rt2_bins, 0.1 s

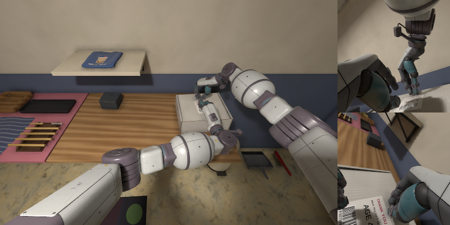R 951 -204 906, 6 10 -99, 57 81 12, 3, tips 21 46 153, 30 70 155, 6 70 155. L 813 -202 927, 85 13 -52, -45 -34 -82, 14, tips 21 -41 153, 30 -76 155, 6 -75 155. Base. Head 0 43. Camera 165 0 1504, 73 0 -68, 0 -100 0

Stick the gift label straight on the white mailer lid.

0 128 128 128 128 128 128 229 128 125 128 128 130 128 128 131 128 124 128 128 130 128 124 224 128 128 128 128 128 128 128 128 128 128 128 128 128 128
